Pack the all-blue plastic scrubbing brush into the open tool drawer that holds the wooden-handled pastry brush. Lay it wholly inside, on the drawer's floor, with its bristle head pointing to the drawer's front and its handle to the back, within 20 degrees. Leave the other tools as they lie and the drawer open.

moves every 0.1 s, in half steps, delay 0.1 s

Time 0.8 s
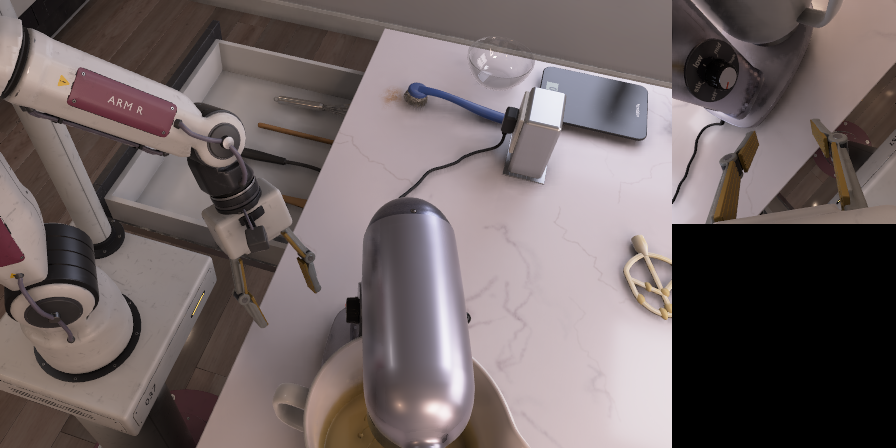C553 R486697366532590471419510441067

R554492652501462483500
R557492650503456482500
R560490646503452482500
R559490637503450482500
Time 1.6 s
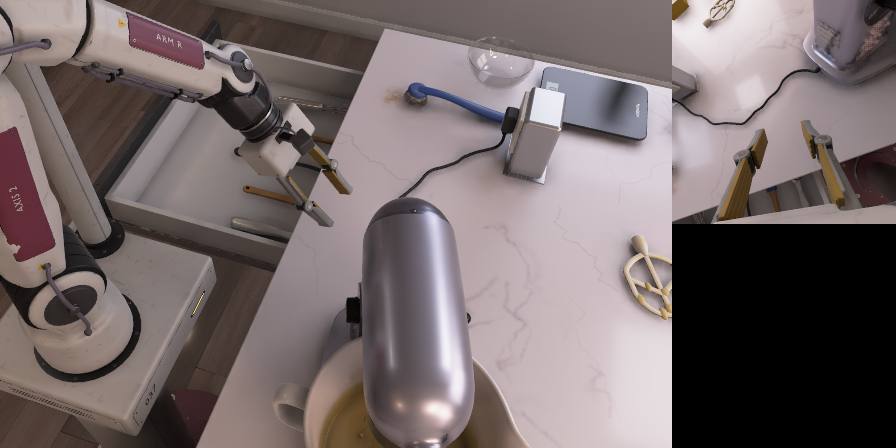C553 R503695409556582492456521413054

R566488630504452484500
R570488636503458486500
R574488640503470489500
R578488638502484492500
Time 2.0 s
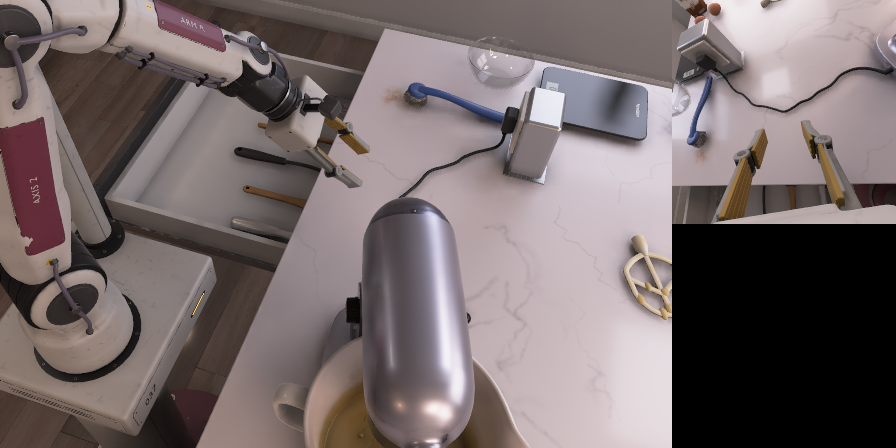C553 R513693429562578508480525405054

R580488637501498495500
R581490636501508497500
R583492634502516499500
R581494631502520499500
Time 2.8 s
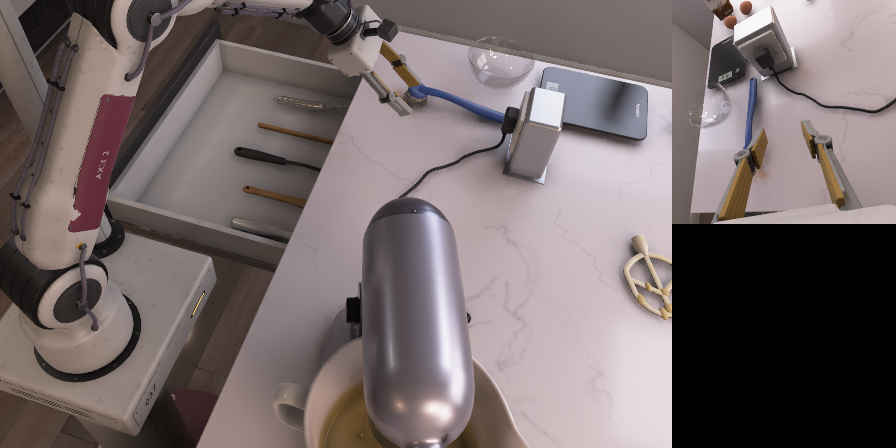C553 R538691469564577501472525407054

R575512602502506499500
R573522594502504499500
R569532584
R560542565
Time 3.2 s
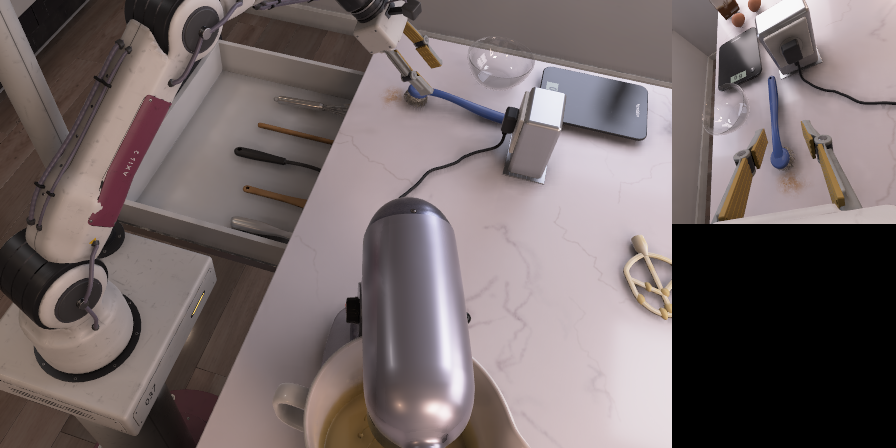C553 R549693485564577498467525409054

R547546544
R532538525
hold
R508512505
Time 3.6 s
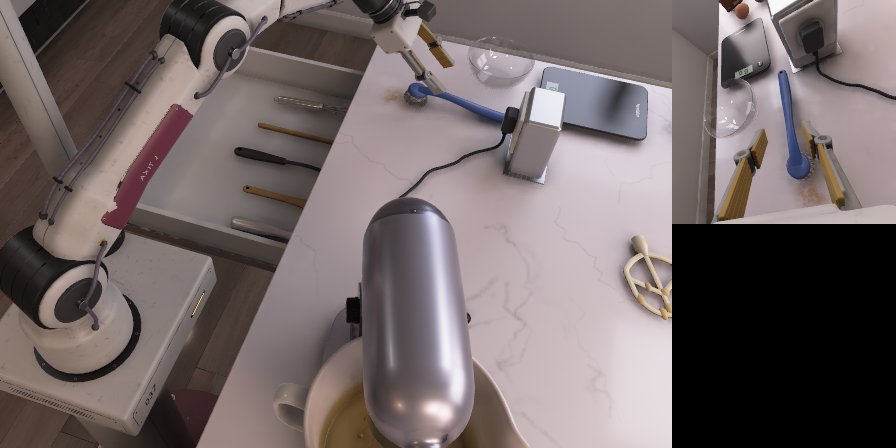C553 R557700492564577498467525409054

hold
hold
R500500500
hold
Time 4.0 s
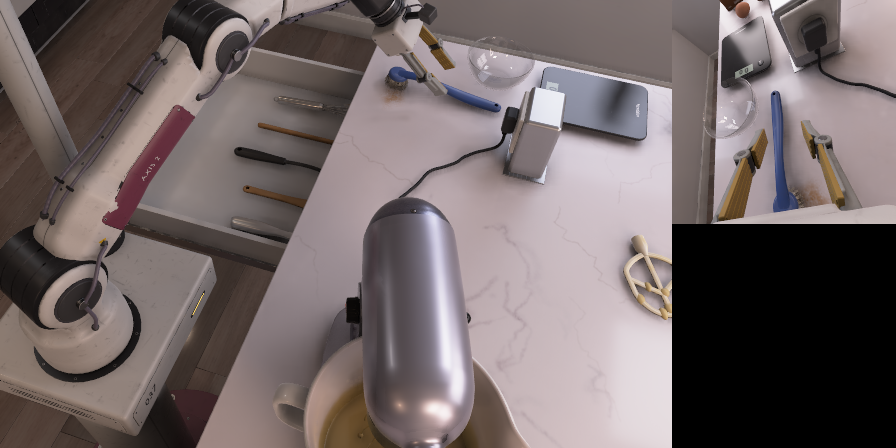C553 R557700492565576499468526409054

R500498500500500500491
R497506507502500499500
R493516516
R487532529505502497500
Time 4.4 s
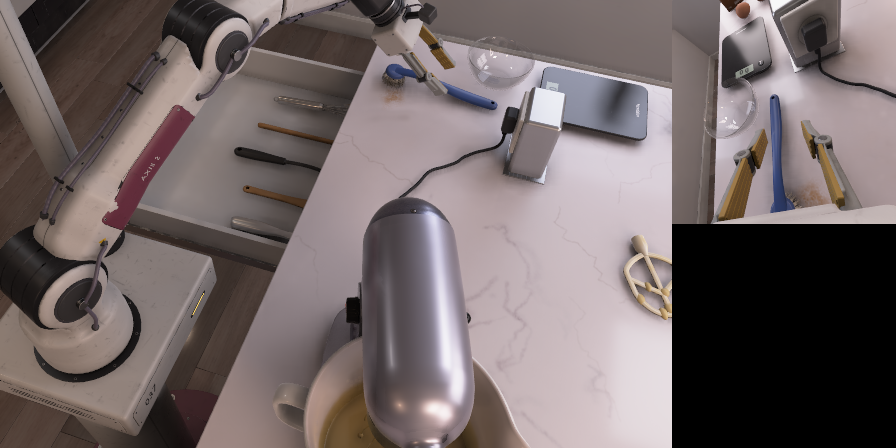C553 R557701492565576499468526409054

R482546544505504497500
R479552547505504497500
R481550546503502498500
R485544537
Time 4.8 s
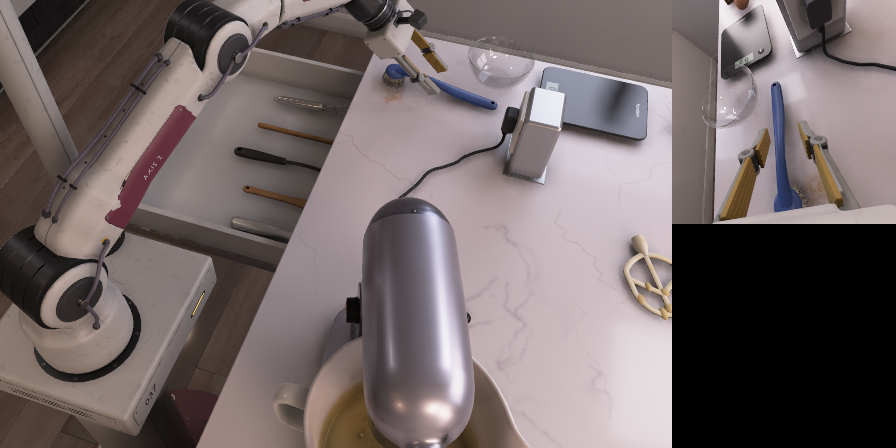C553 R554707498566575499467529410045

R490534527
R495522515
R496512509
hold
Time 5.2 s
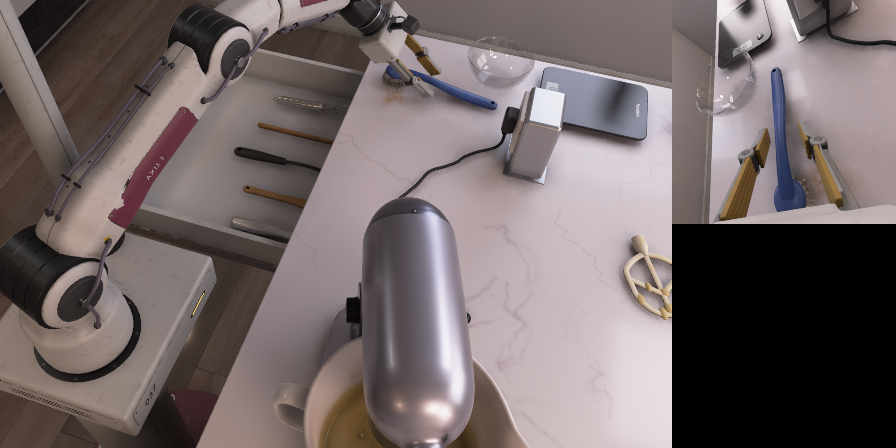C553 R553712502566575500467529410045

hold
R500500500
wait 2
R496500505
R488500514503502501460
R485500518503502501460
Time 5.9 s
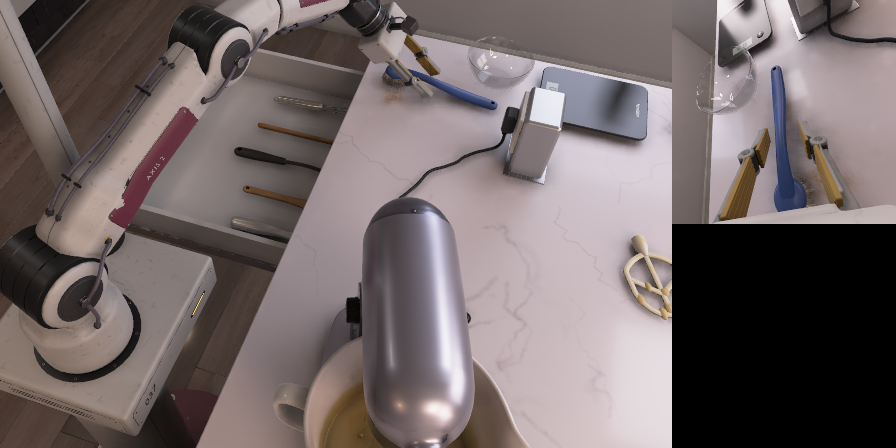C553 R552713503566575500467529410045

R488500514503502501460
R495500508
hold
R500500500500500500462
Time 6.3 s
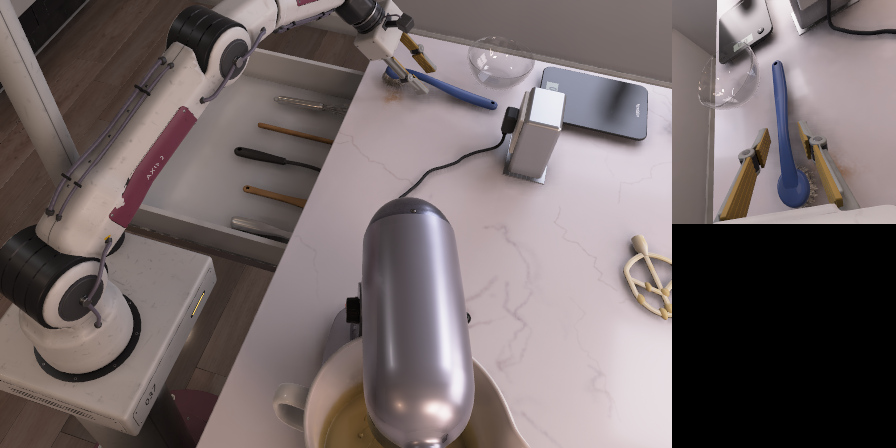C553 R551713505566575500466530411038

hold
hold
hold
R499492498
R496478498
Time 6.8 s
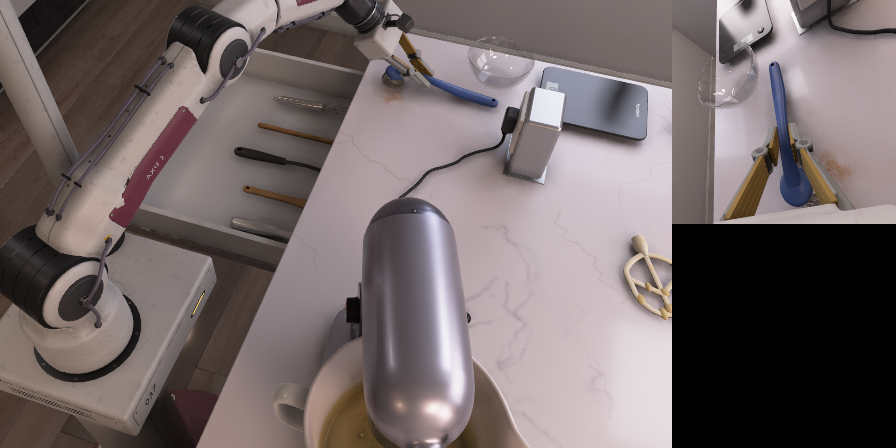C553 R551713505566575500466530411016

R484458493500498500500
R469440488500492500500
R459436482500490500500
R458442481
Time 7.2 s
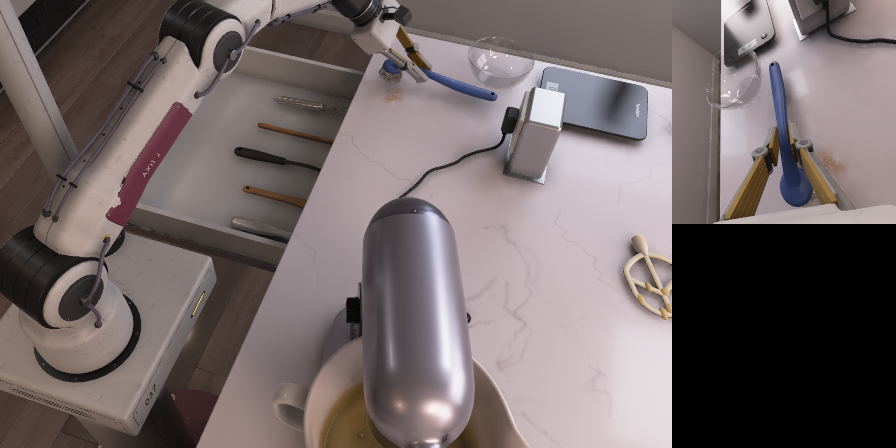C553 R547705504566575502468531410016

R467460485
hold
hold
hold
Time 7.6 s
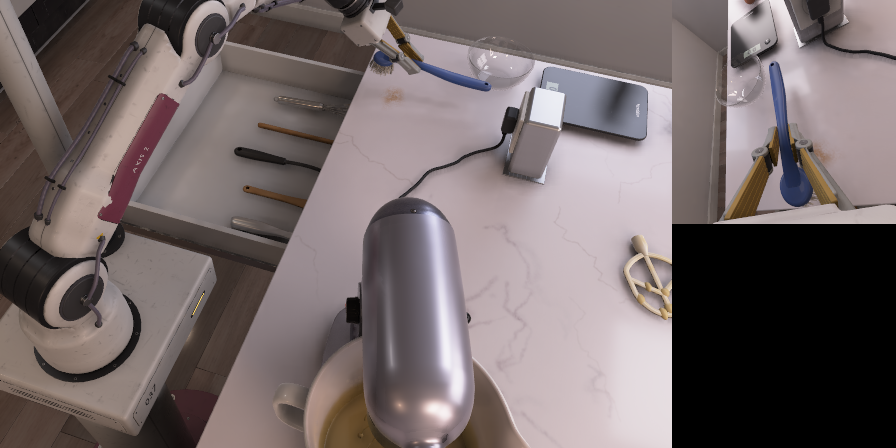C553 R543700502566575503470531410016

R497498499500498500500
hold
hold
R500500500
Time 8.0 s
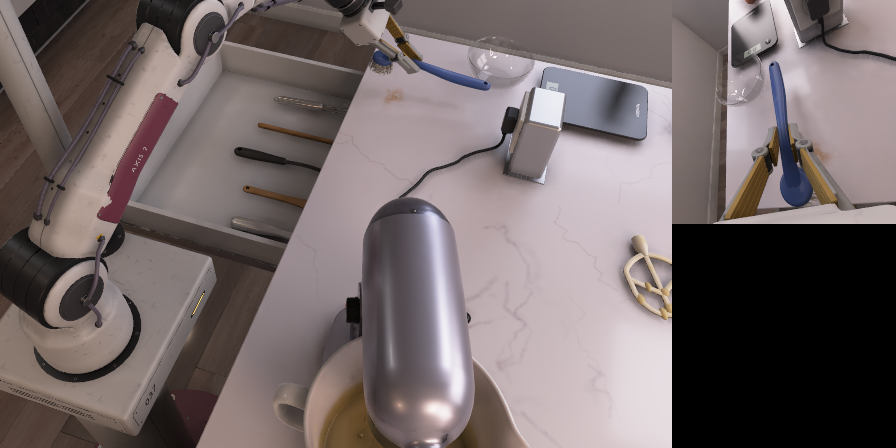C553 R543700502566575504471531409016

hold
R488500500500498500500
R468500498500492500500
R440496497500484500500
R413494494500478500500
R388494492500470500500
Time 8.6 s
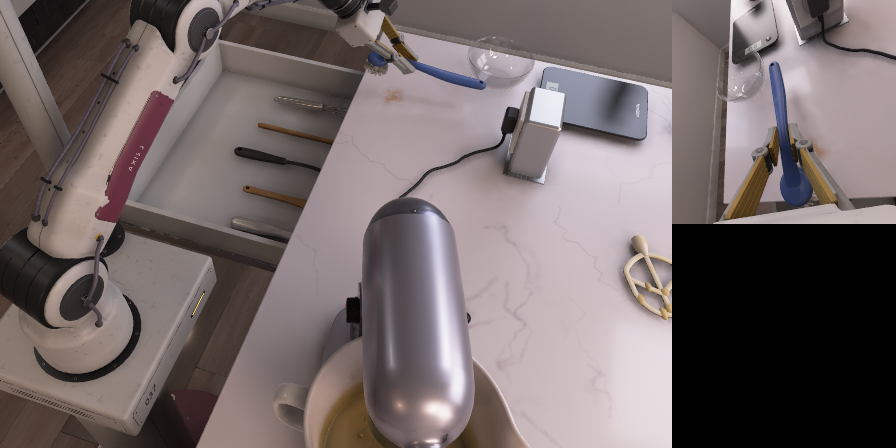C553 R538700501566575507475531408016

R368496493499466503500
R357496495499460503500
R351498496499458503500
R348500495499458503500
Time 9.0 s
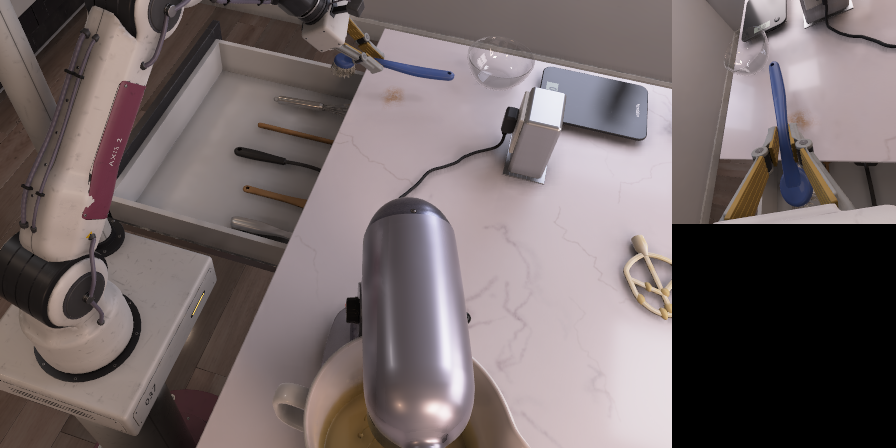C553 R521699501564575517490531405016

R347504494499456503500
R349510493499456503500
R351518489499456503500
R357536483499460505500
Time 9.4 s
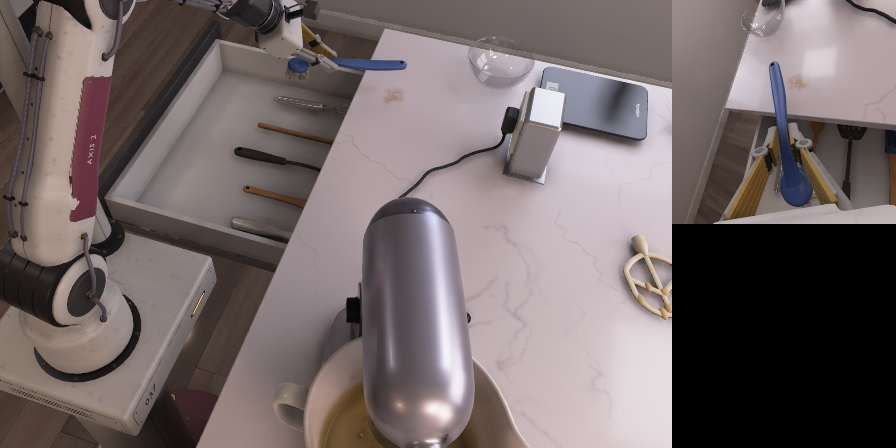C553 R498699500558575532512531406016

R368556474499464505500
R392576467498472508500
R415586460498480508500
R442592453496490509500
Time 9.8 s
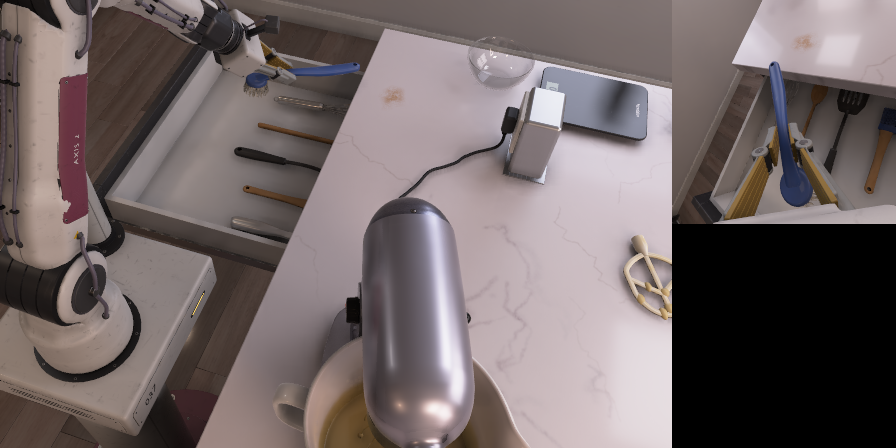C553 R477706497549576542530531410016

R460592449497500507500
R478594443497508507500
R492592437498516504500
R503590431499524503500
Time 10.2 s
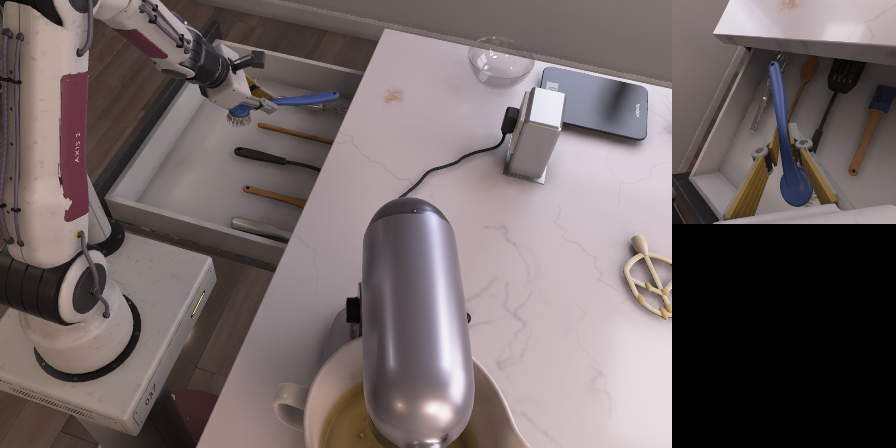C553 R469722488545579542530531410016

R510582424501530502500
R514574419500536500500
R516560414500542500500
R517548411499546498500
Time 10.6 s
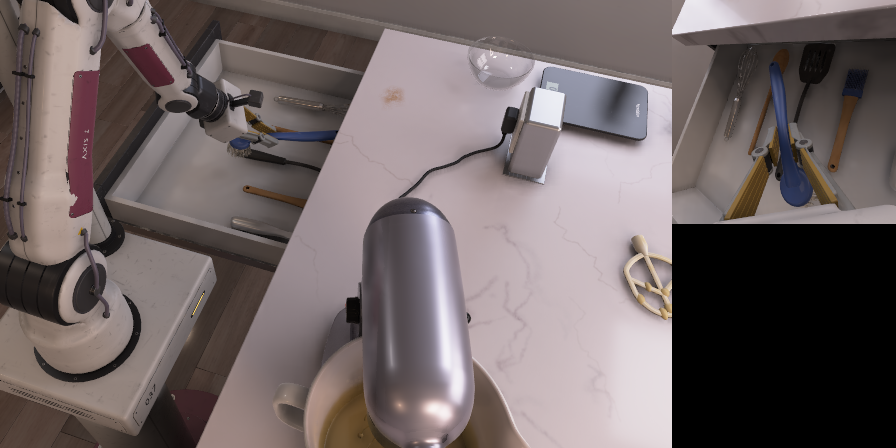C553 R470733478550579536518531407016

R515538412499550498500
R513530413500550496500
R510528412500550496500
R507526419499548494500
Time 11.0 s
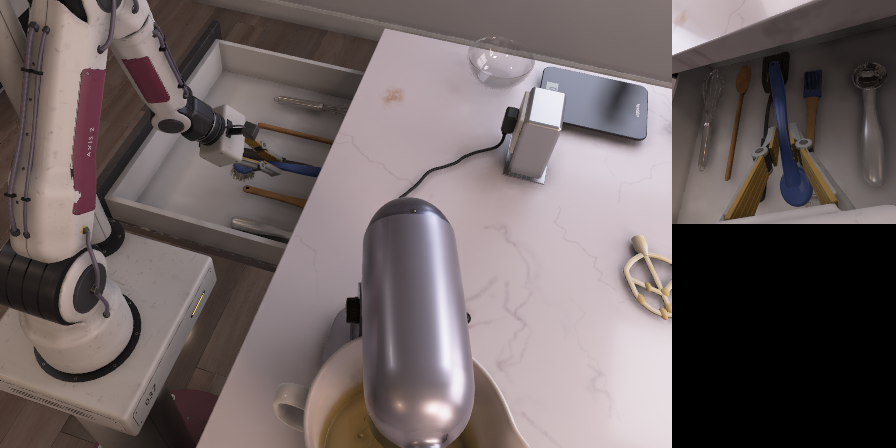C553 R473740465557579522494531405016

R506528429498544492500
R503530442498536492500
R502530457499526494500
R500528472498516497500
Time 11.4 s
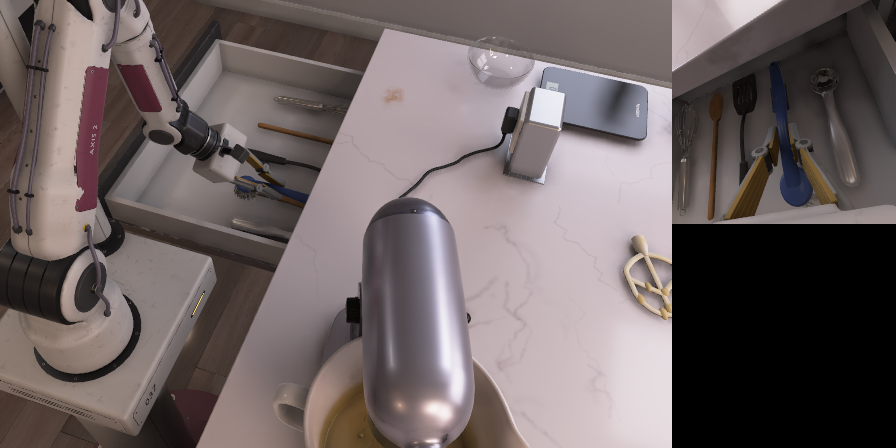C553 R474744453564577507473531409016

R500524484499510498500
R500518493
hold
hold
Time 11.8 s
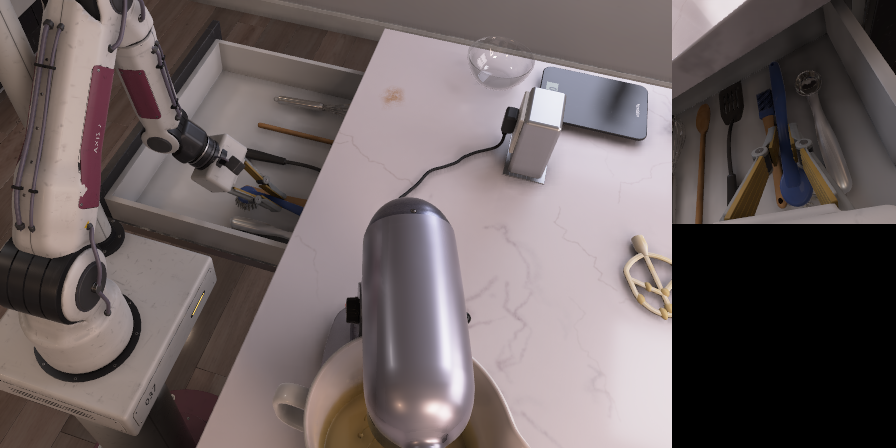C553 R474748450565576502467531411016

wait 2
R500502500
R500506500
R500510500
R500512500
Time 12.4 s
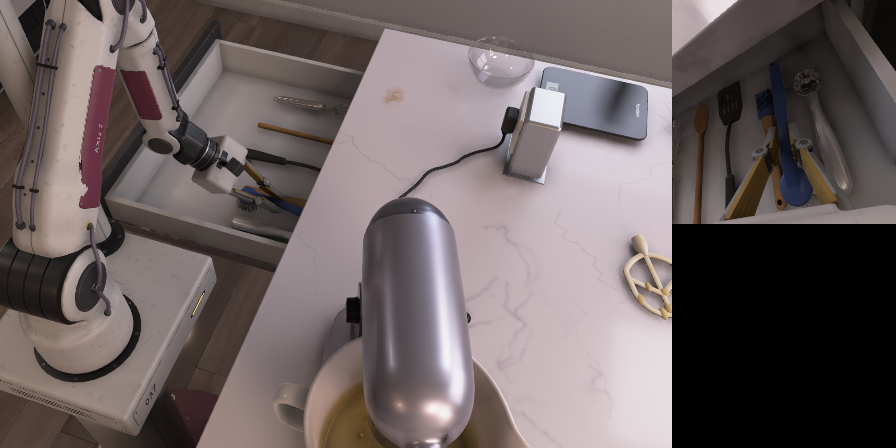C553 R474749450565576502467531411016

R500512500
R500512500
R500510500
R500510500
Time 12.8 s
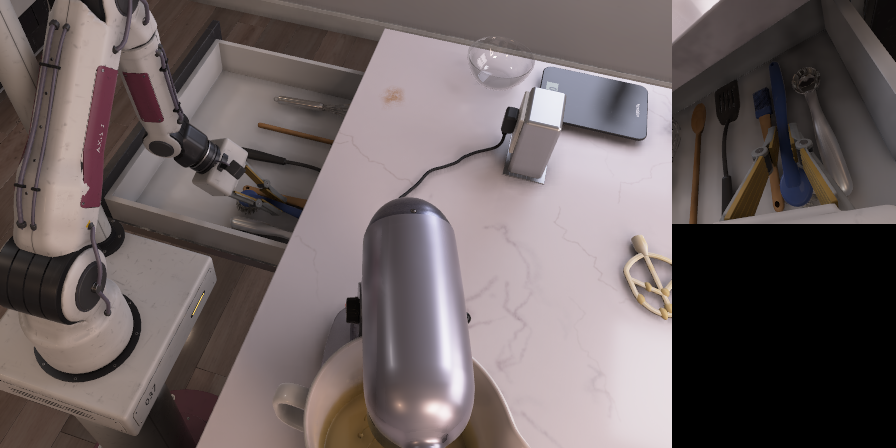C553 R474751450565576502467531411016

R500510500
R500510500
R500500500500500500500
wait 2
R500500500
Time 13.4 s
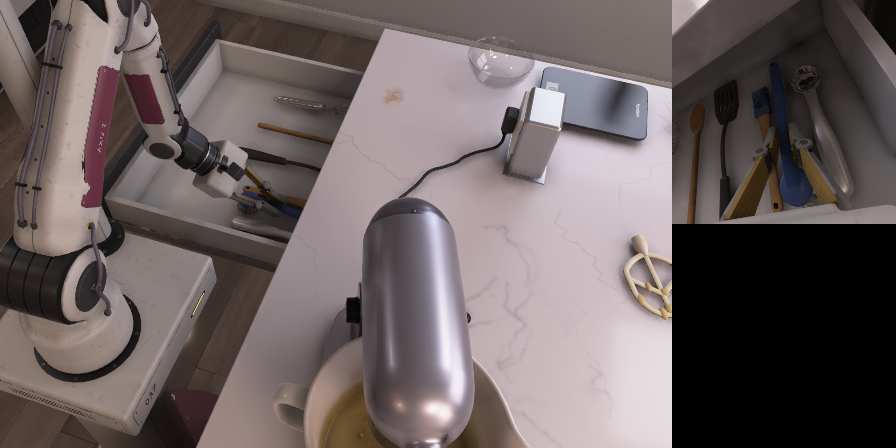C553 R474752450566575502467531411016

hold
hold
R500500500500500500513
R498500501
R498500501501500502500
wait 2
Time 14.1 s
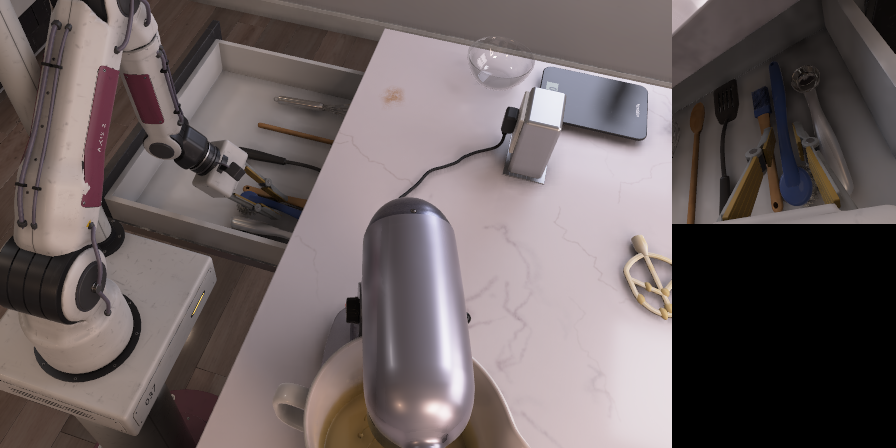C553 R474752450566576502467531411029

R501488497
R499472494
R499452494500492500500
R501436497500482500540
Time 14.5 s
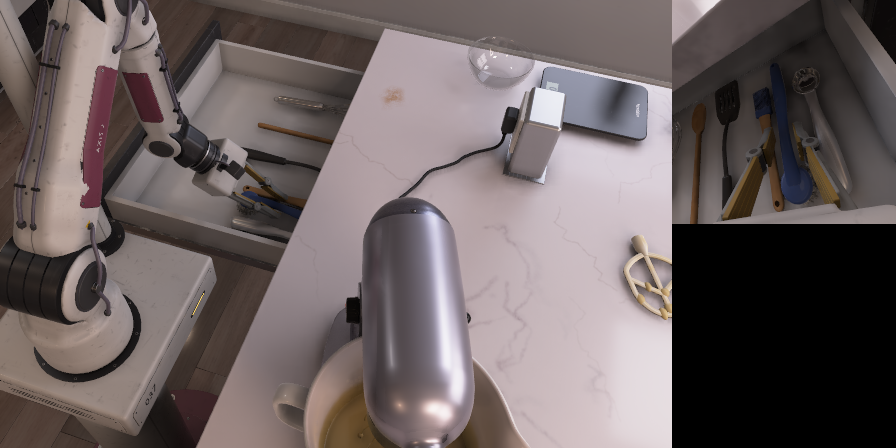C553 R474750449565576502467531411029

R505422504500470500540
R507414512500460500540
R511408522500452500540
R513406530499448498540
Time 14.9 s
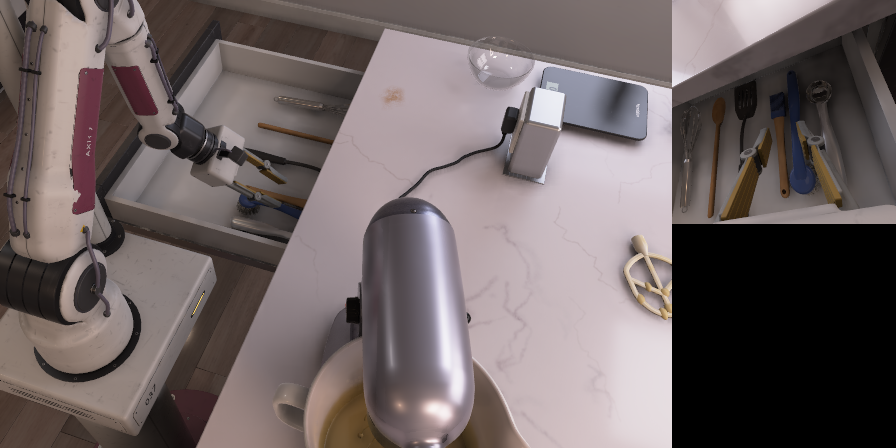C553 R474736451563576515484531406065

R516406539499446498525
R522406548499446498500
R525410553500450500500
R525416553502456499500
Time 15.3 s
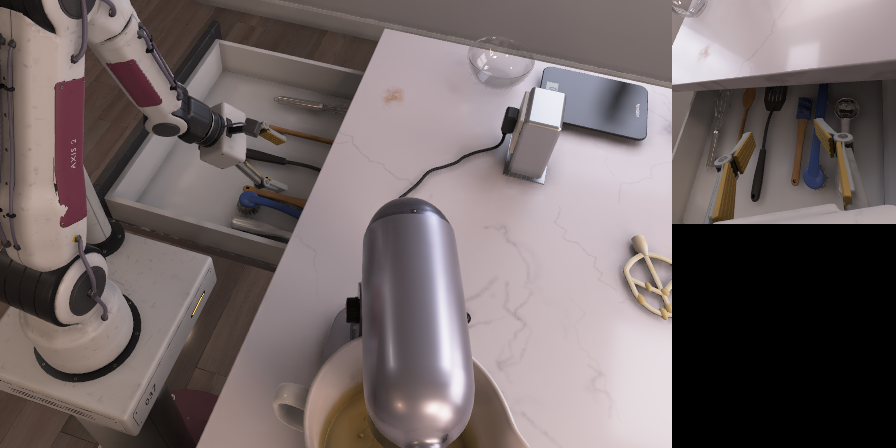C553 R477724456558576529508531405090

R521432546502468499500
R517448536502480499500
R510466524500490500500
hold
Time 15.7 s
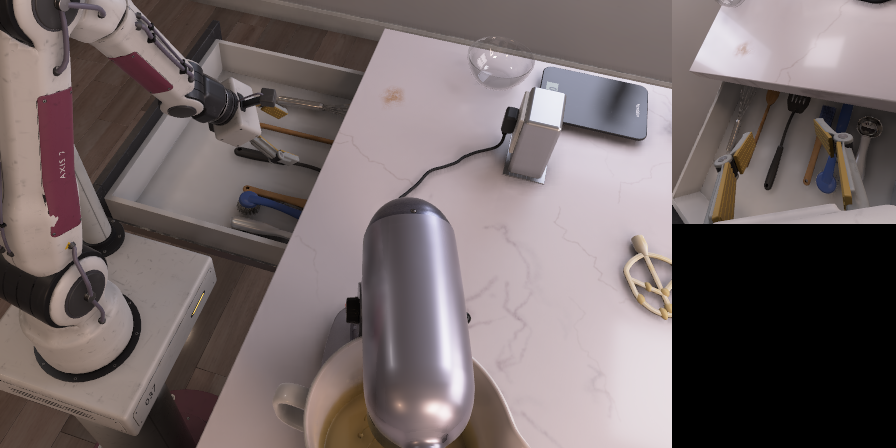C553 R480713464552576540524531408090

R501492506
hold
hold
hold
